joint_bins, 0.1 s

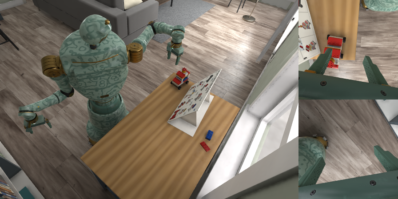R joints -4 -4 58 123 142 139 72, 194 -472 635, 1 0 -100, 5 -100 0, 110. L joints 104 142 -64 133 -125 139 -130, 147 512 984, 0 0 -100, -94 -34 0, 70. Torso joints 200. Base. Camera 996 -23 1741, -58 26 -78, 34 94 6

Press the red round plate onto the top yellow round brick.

done
